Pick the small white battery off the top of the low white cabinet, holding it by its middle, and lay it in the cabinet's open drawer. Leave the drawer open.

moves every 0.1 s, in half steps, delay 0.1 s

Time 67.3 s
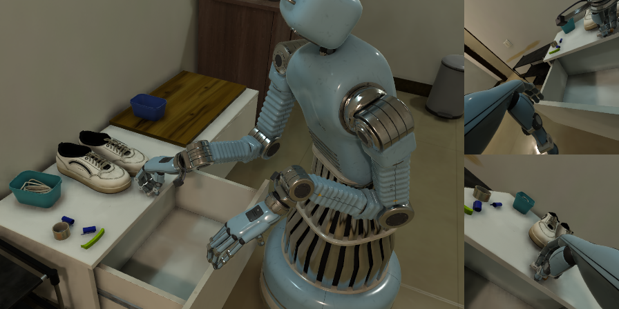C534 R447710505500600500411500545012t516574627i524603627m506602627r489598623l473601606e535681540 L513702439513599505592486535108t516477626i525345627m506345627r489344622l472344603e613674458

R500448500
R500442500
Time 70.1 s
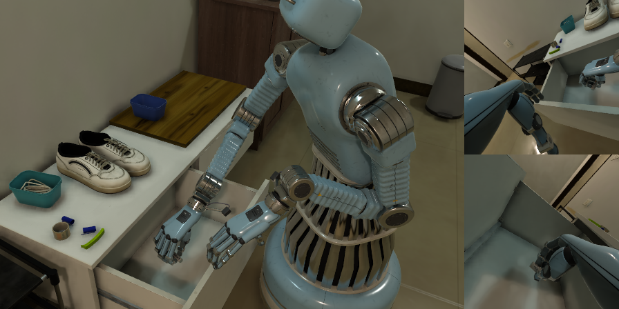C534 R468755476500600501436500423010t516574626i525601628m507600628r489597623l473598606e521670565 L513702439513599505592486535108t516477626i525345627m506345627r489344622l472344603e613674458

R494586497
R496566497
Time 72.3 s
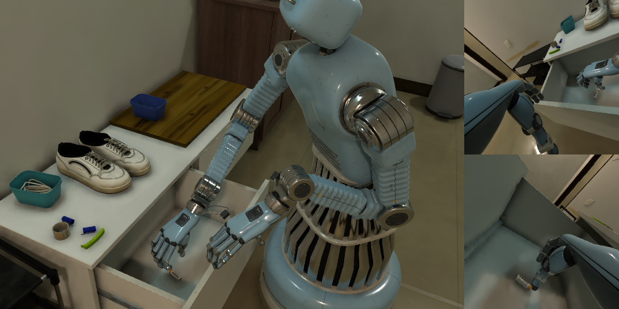C534 R468752476499600500437500423046t516557628i525620627m507619627r489620622l473623606e520671563 L513701439513599505593486535108t516477626i525345627m506345627r489344622l472344603e613674458

R500406500
R500406498
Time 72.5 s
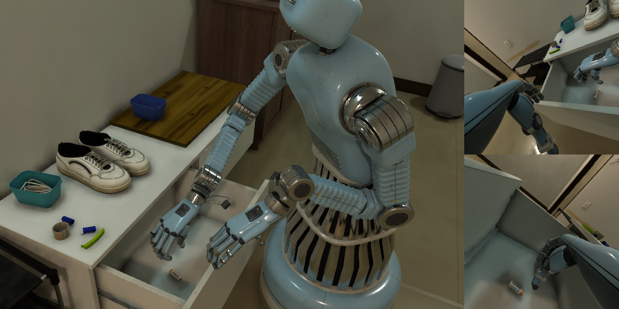C534 R468742476499600500437500423044t516559627i525620627m507619627r489620622l473623606e517666568 L513701439513599505592486535108t516477626i525345627m506345627r489344622l472344603e613674458

R500406498
R500404500
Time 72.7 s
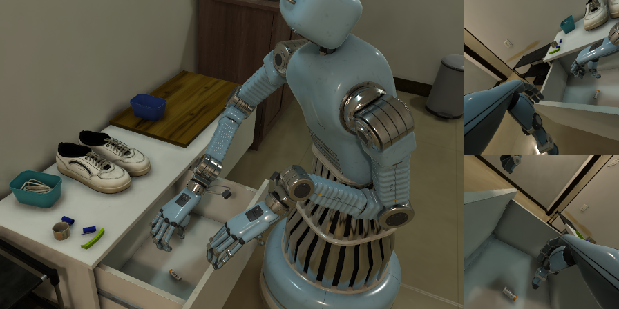C534 R468732476500600500437500423044t516559627i525620627m507619627r489620622l473623606e515662572 L513702439513599505592486535108t516477626i525345627m506345627r489344622l472344603e613674458

R500406500
R498418498
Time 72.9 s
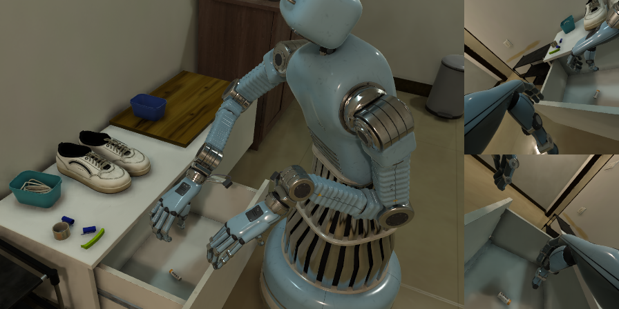C534 R468721476500600500437500423044t516559627i525620627m507619627r489620622l473623606e512658575 L513702439513599505592486535108t516477626i525345627m506345627r489344622l472344603e613674458

R498434498
R500462500
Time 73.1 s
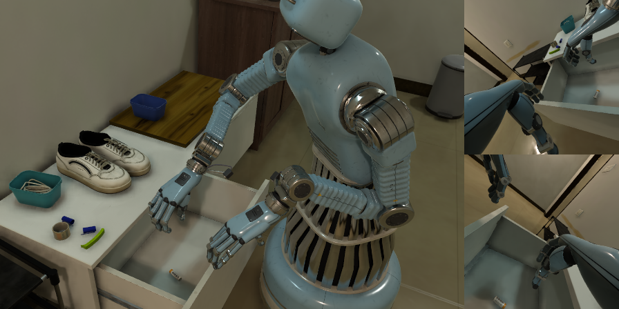C534 R468713476500600500437500423044t516559627i525620627m507619627r489620622l473623606e509655577 L513702439513599505592486535108t516477626i525345627m506345627r489344622l472344603e613674458

hold
hold
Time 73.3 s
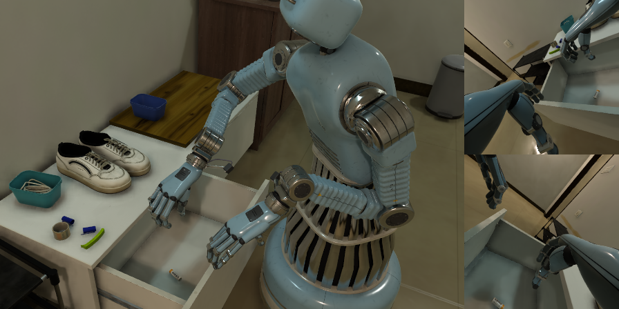C534 R468710476500600500437500423044t516559627i525620627m507619627r489620622l473623606e508653578 L513702439513599505592486535108t516477626i525345627m506345627r489344622l472344603e613674458

hold
R500498500
Re492494501
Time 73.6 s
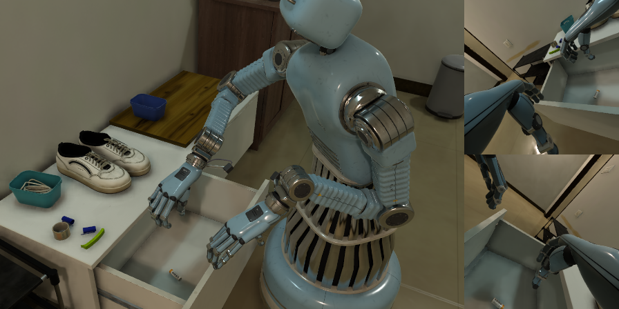C534 R468710476500600500437500423044t516559627i525620627m507619627r489620622l473623606e508653578 L513702439513599505592486535108t516477626i525345627m506345627r489344622l472344603e613674458

hold
hold
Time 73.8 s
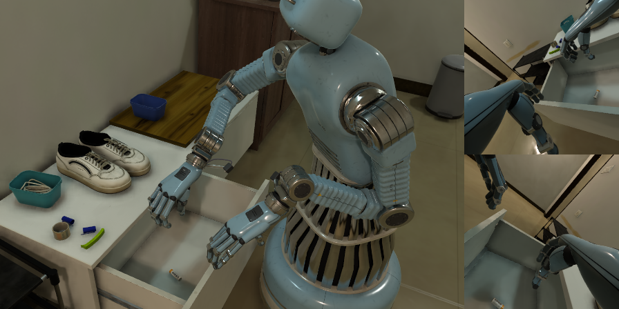C534 R468710476500600500437500423044t516559627i525620627m507619627r489620622l473623606e507652578 L513702439513599505592486535108t516477626i525345627m506345627r489344622l472344603e613674458

hold
hold
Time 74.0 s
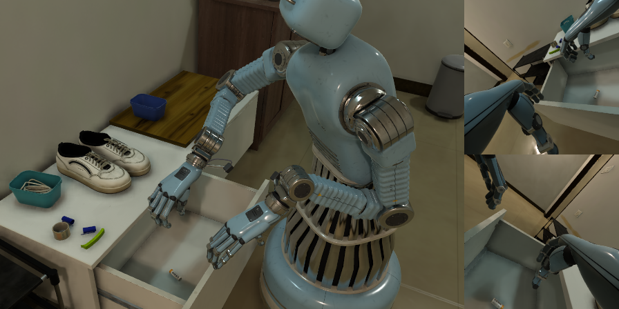C534 R468710476500600500437500423044t516559627i525620627m507619627r489620622l473623606e507652578 L513702439513599505592486535108t516477626i525345627m506345627r489344622l472344603e613674459

hold
hold
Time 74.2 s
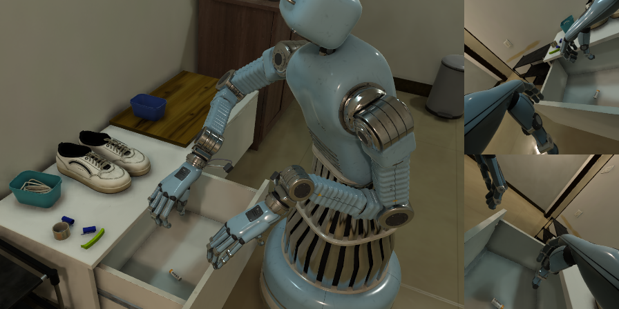C534 R468710476500600500437500423044t516559627i525620627m507619627r489620622l473623606e507652579 L513702439513599505592486535108t516477626i525345627m506345627r489344622l472344603e613674458

hold
hold
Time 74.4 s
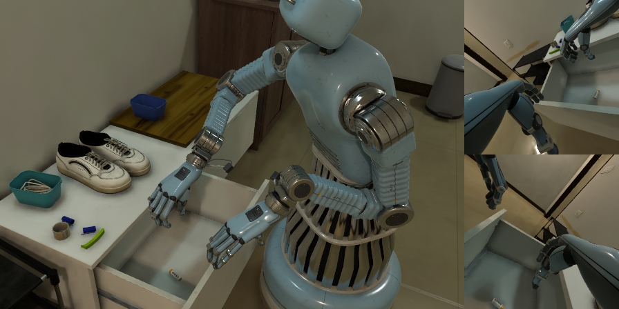C534 R468710476500600500437500423044t516559627i525620627m507619627r489620622l473623606e507652579 L513702439513599505592486535108t516477626i525345627m506345627r489344622l472344603e613674458

hold
hold
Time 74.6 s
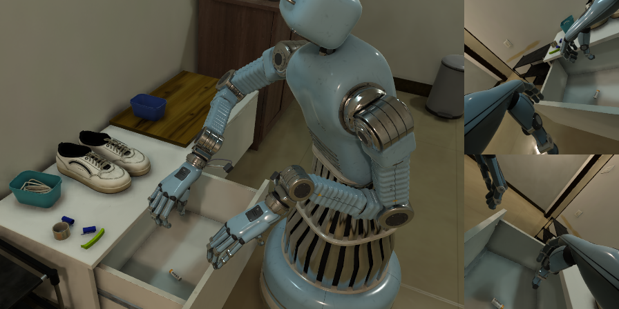C534 R468710476500600500437500423044t516559627i525620627m507619627r489620622l473623606e507652579 L513702439513599505592486535108t516477626i525345627m506345627r489344622l472344603e613674458

done
